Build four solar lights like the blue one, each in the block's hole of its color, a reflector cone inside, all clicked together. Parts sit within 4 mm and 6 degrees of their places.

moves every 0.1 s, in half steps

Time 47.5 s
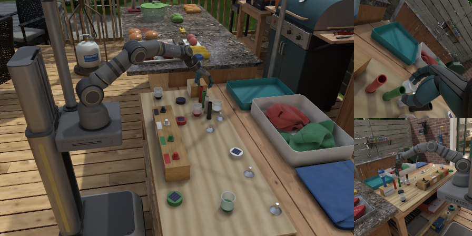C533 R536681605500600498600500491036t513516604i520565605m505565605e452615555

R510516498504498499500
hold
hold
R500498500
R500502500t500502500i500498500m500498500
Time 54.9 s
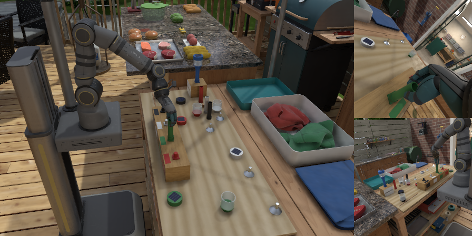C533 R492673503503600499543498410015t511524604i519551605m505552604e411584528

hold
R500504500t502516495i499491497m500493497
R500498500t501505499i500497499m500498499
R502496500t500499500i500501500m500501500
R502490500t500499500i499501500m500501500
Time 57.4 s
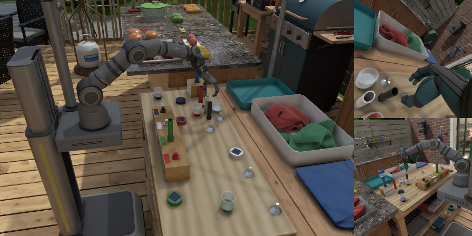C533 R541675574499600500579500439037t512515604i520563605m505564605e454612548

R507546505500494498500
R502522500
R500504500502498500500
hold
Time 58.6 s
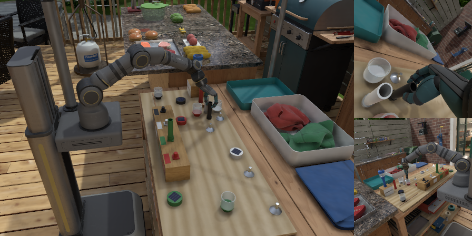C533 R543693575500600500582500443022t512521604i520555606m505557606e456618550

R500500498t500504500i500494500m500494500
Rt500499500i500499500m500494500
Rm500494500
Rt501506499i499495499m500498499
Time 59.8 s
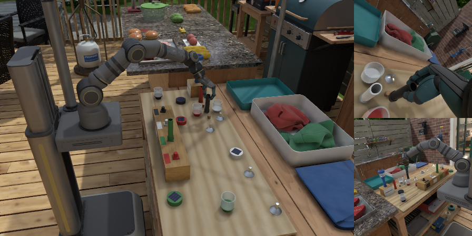C533 R538679574500600500582500443015t512524605i521551606m506551605e452610548

R409418478t502520493i498488495m499492496e424412461
R394432475t502522492i497487495m499491496
R387440472
R383446473t503522492
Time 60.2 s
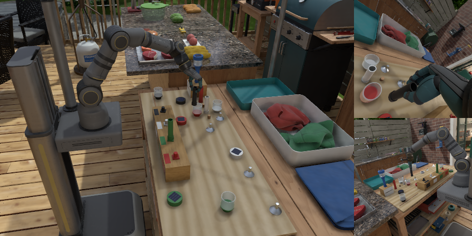C533 R519667570501600500582500443015t511524604i520551606m505551605e437595542

R383450473
R381454473
R381458471
R381464471
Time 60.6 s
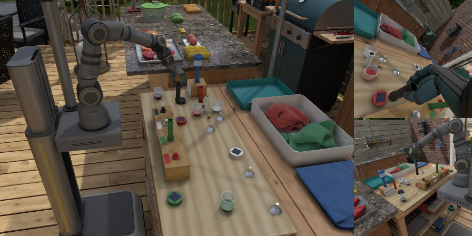C533 R501660566501600500582500443015t512524604i520551606m505551605e418586535

R385472472
R407492479
R434510486
R466516492
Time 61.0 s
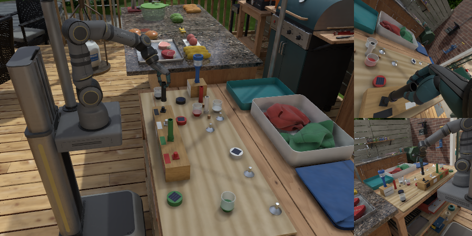C533 R482658562500600500582500443015t512524604i520551606m505551605e401584530

hold
R498502498
hold
hold
R517524491510502510500
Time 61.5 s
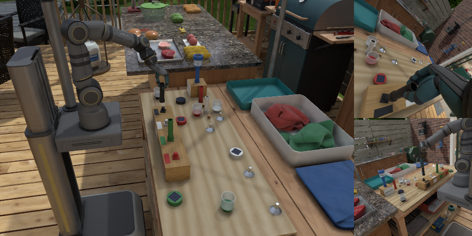C533 R481659562500600500582500443015t512524604i520551606m505551605e400584529

R530546484520502519500
R531550482520502523500
R522538486517500517500
R507520495510500510500
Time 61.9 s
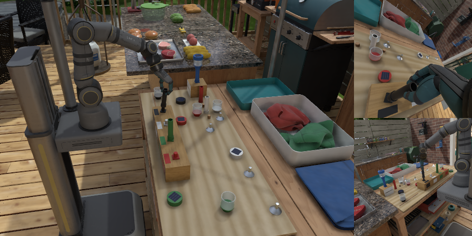C533 R485666560488599511581516443015t512524604i520551606m505551605e406584531

R496510501503500504500
R485504509495500493500
R480502514487500482500
R480504514483500475500
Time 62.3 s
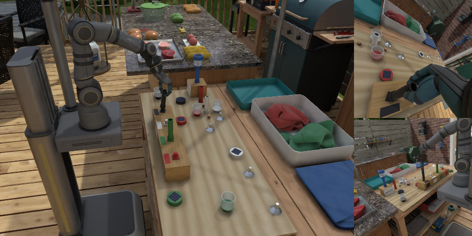C533 R483668561491599509581513443015t512524604i520551606m505551605e405584531

R484508511483500475500
R491516508489500484500
R496524503
R502524500
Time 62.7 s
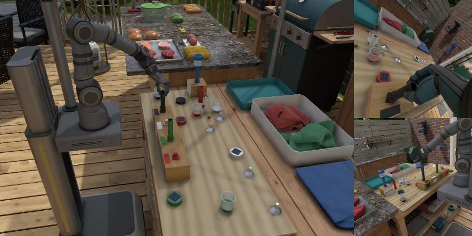C533 R481670562503600501582499442015t512524604i520551606m505551605e405584531

R502520498
R502514500
R502512500
R502512500
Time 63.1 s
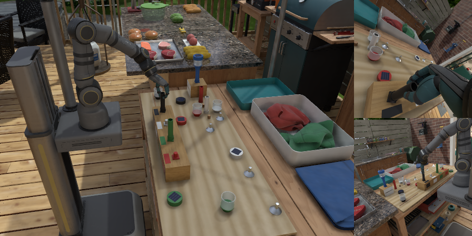C533 R481672562503600501582498442015t512524604i520551606m505551605e407584532

hold
hold
R502504498t503517495i498490497m500493498
R502498498t501506499i500497499m500498499
R502496498t500499500i500501500m500501500
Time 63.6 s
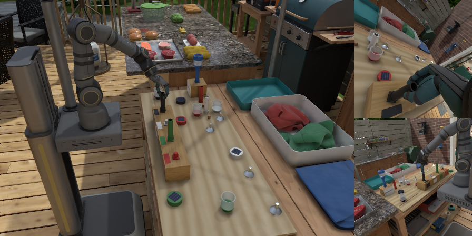C533 R481672562503600501582499442016t512523605i520551606m505552605e406584532

R502490500t500499500i500501500m500501500
R501470504500498500500t500498500i499502500m500502500
R501452514500496500500t500498500i500502500m500502500
R495454550500488500500t500495500i500507500m500506500
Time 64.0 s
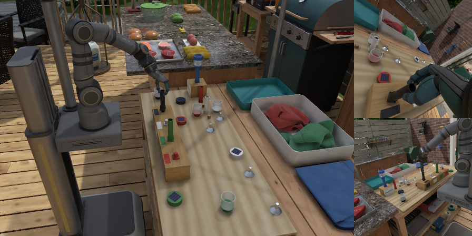C533 R481667564503600501583498444021t511520605i520554606m505554605e404584531

R489472592500482500500t501490500i500513499m500511500
R484492621498476502500t501486500i500516499m500516499
R482506634500476502500t501484500i500518500m500518500
R484514633500474502500t501486500i500515500m500516500
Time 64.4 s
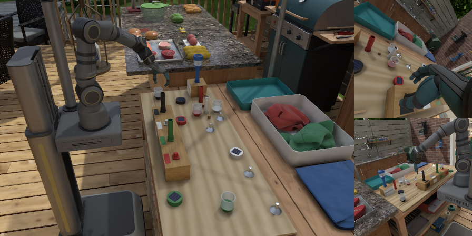C533 R478665585502600501590499456054t512506605i520572606m505572605e410585535

R484520633500474502500
R484526631500474500500t500496500
R483532629500474500500
R483540625502474500500
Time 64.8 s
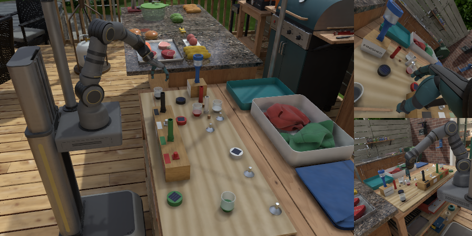C533 R476669606501600500595499469067t513499605i520579605m505579605e422589546

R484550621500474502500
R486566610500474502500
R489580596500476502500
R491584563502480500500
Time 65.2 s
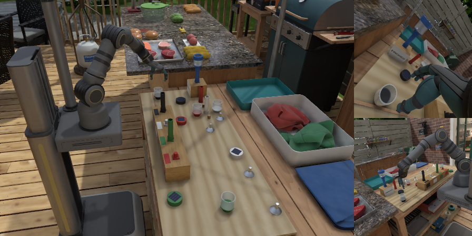C533 R472682628500600499599500485067t512500605i520579605m505579605e430598559

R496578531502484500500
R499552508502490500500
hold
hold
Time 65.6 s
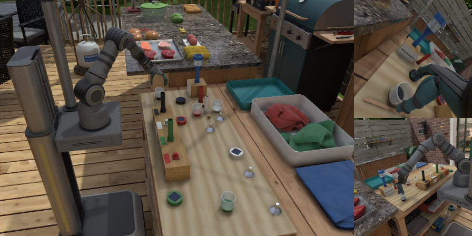C533 R472691630500600500600500491067t512500605i520579605m505579605e433603564

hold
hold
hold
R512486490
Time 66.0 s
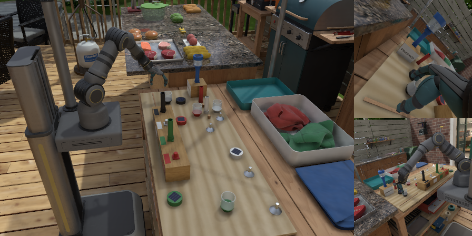C533 R472691630500600500600500491067t512500605i520579605m505579605e433603564

R524476477
R543478457
R555490445
R553508447
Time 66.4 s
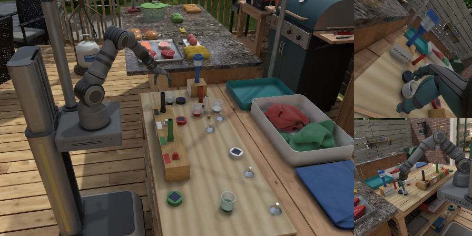C533 R479688623500600500600500491067t512500605i520579605m505579605e433600559

R541520460e519500482
R524520477500498500500
hold
hold
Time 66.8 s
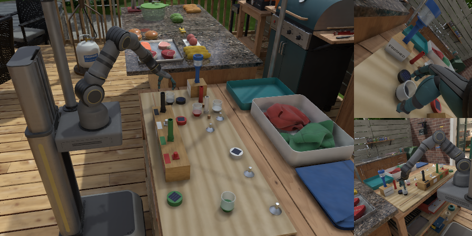C533 R484691620500600500600500492067t512500605i520579605m505579605e436600557

hold
R512492488
R524486477
R533492469500502500500
R531504470
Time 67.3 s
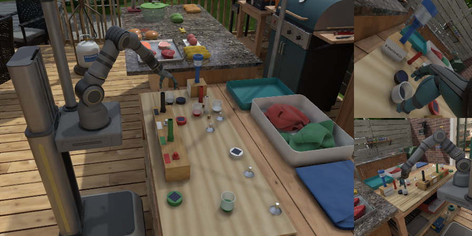C533 R486690617500600500600500492067t512500605i520579605m505579605e436599555

R523510480
hold
hold
hold
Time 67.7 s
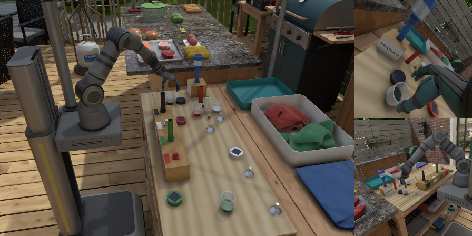C533 R490691614500600500600500491067t512500605i520579605m505579605e437599555

R500530498t500501500i500498500m500497500
R500558498500498500500t500503500i500496500m500495500
R500564498i500496500
R500546498t500503500i500496500m500495500
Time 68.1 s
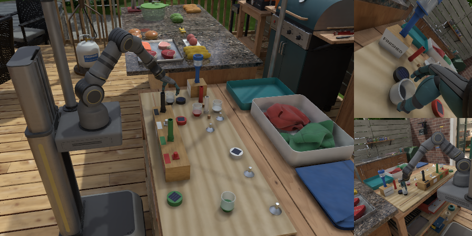C533 R490698614500600500600500492061t513502605i520575605m505575605e439602557

Rt500503500i500496500m500495500
R500508498t500503500i500496500m500495500
Rt500503500i500496500m500495500
Rt500503500i500495500m500495500
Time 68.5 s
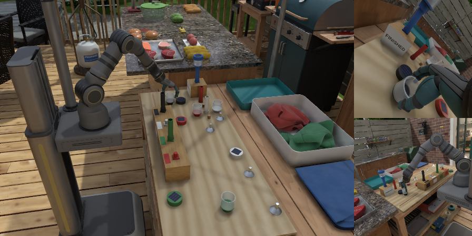C533 R489701614500600500600500492053t513505605i520571605m505570605e439604559

Rt500503500i500495500m500495500
Rt500503500i500495500m500495500
Rt500499500i500495500m501500500
Rt500506500i500497500m500497500
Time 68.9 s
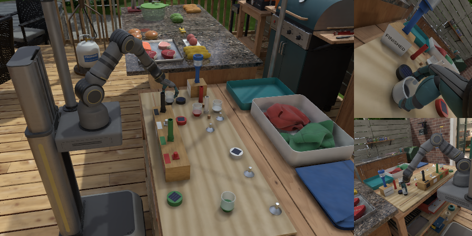C533 R489701614500600500600500492048t513506605i520566606m505566606e439604559

Rt501522497i499491498m500491497
R502494498t503536492i498485497m499484495
R502472498500502500500t503538490i498482496m500482494
R501442496500504500500t503539488i498480495m500480493
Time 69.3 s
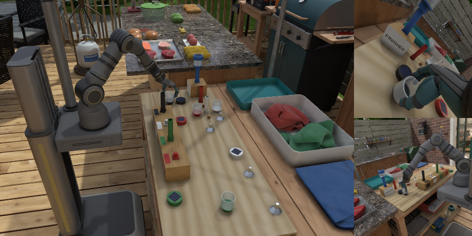C533 R489700614500600500600500492044t513509605i520566605m505565605e439603558

R499408486500508500500i498479495
R497386474500510500500
R494376458500512500500
R493376442500512500500
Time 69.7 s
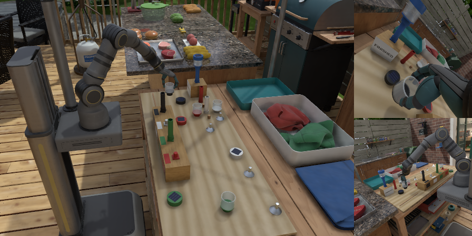C533 R489682611500600500599500486044t513509605i521565605m505565605e432595551

R490384427500512502500
R488392415500512502500
R486400405498512500500
R487408397498512500500
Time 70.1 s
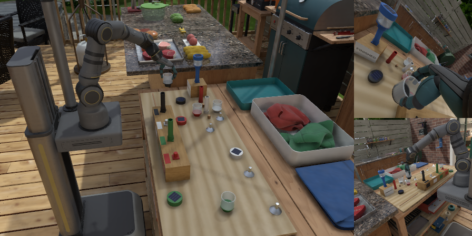C533 R487662597500600500598500479044t513509604i521565605m505565605e418586539

R486418391498512500500
R485426385500512500500
R484434379500512500500
R486446379500512500500
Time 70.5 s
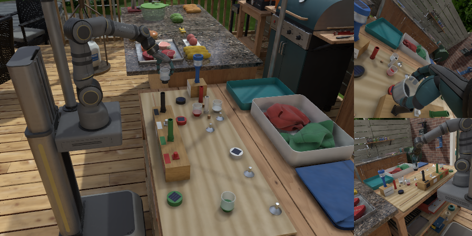C533 R484649577501600500596499472044t513509604i521565605m505565605e400584530

R487474399498512502500
R492500426498510502500
R497512460
hold
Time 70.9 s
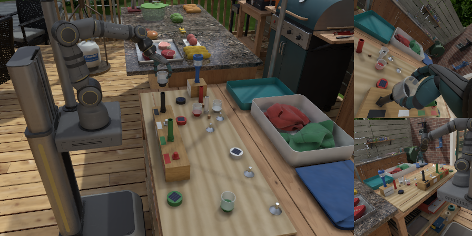C533 R482646562500600500594500467044t513509604i521565605m505565605e391585527

hold
hold
hold
R513528494505502515500
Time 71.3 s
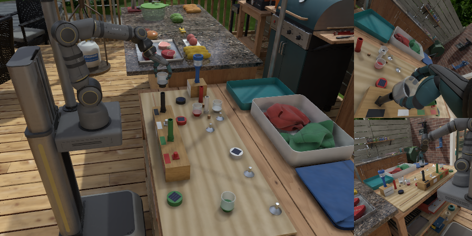C533 R482647562500600500594500466044t513509604i521565605m505565605e391585527

R524552489509502529500
R528558489512500532500
R521540492511500526500
R508520497507500515500
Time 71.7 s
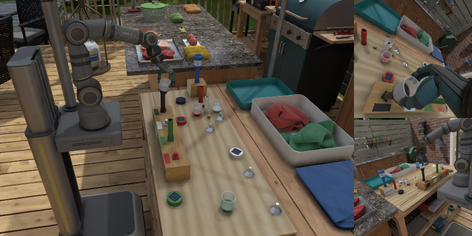C533 R485655561483598506592518466044t513509604i521565605m505565605e400584529

R498508500
R492502503
R489500504500500498500
R487500505496500489500
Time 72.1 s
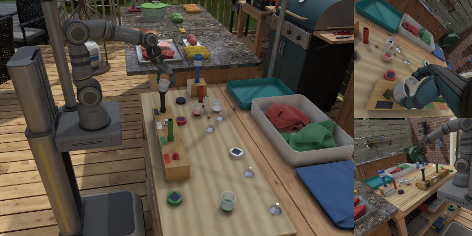C533 R484656561481598507592520466044t513509604i521565605m505565605e401584529

R485500505492500477500t504538489i497479495
R487504505488500470500
R491506504491500471500
R496506501494500481500
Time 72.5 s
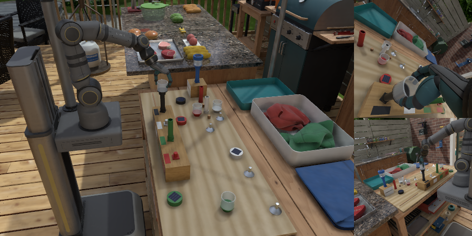C533 R482657562496600501594504466044t513509605i521565605m505565605e395584528

hold
hold
hold
R502506500
R502514500
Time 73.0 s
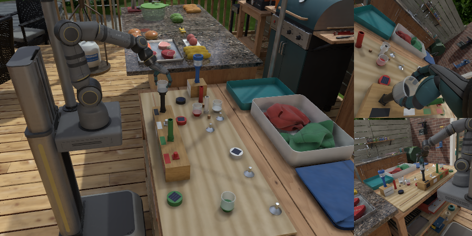C533 R482657562500600500594500466044t513509605i521565605m505565605e394585528

R502520498
R502522498
R502524498
R502528500
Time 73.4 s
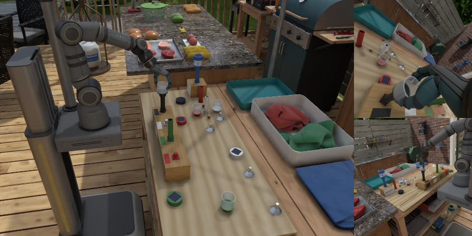C533 R482659562501600501594500466044t513509605i521565605m505565605e395584528

R502528498498500502500
hold
R500524498
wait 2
R500510498t501521497i499490499m500490498
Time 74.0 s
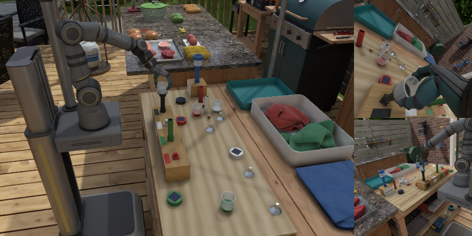C533 R482660562501600500594499466044t513508604i520564605m505564604e395584529

R500496498t501500500i500499500m500499500
R500492498t500499500i500501500m500501500
R500488500t500499500i500502500m500501500
R502470500t500499500i500502500m500502500
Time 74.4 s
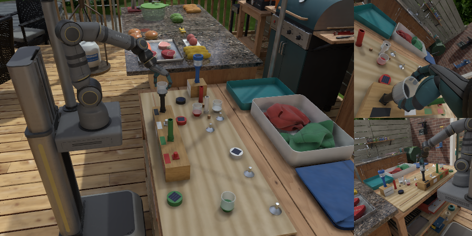C533 R482659562500600500594500466049t513505604i521566605m505565604e394585528

R509450502500498500500t500499500i500503500m500503500
R537442515500496500500t500495499i499508500m500510500
R569446532500492500500t500494500i499511500m500512501
R598466545500490500500t500496500m500509501
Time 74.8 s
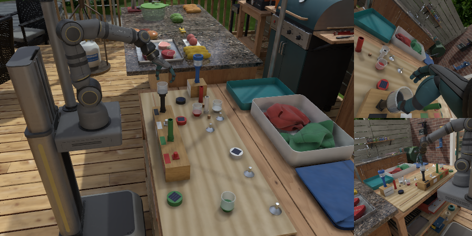C533 R487650564500600500595500468060t513501604i520573605m505574605e398584529

R611482551500488500500
R616500554500488500500t500501500i500501500
R616512554500488498500
R614524554502488498500
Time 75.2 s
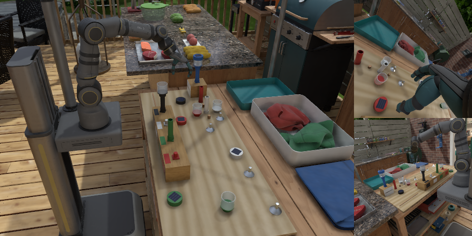C533 R507648574499600499597501475065t513500604i520578605m505578605e418586535

R611532553502488498500
R609544551502488498500
R604558548502490498500
R595574543502490498500
